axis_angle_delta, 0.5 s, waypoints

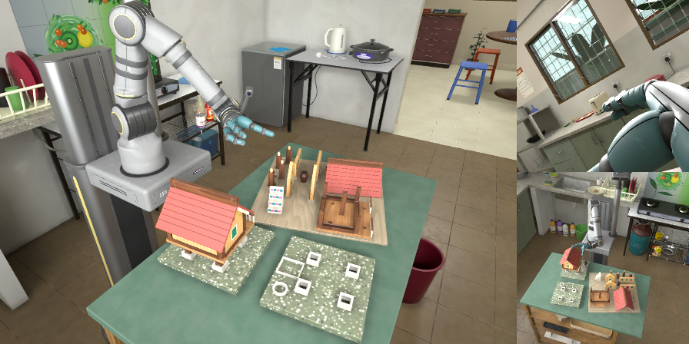R 489 -14 339, 98 -15 -9, -12 -96 25, 81, tips 13 -10 103, 18 89 104, 3 90 105. Base. Camera 839 -556 641, -46 72 -52, 84 54 -1

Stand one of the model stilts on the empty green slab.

position: -13.4 24.2 -12.9; rotation: 0.28 0.90 0.33 41.3
base: 0.0 0.0 0.0
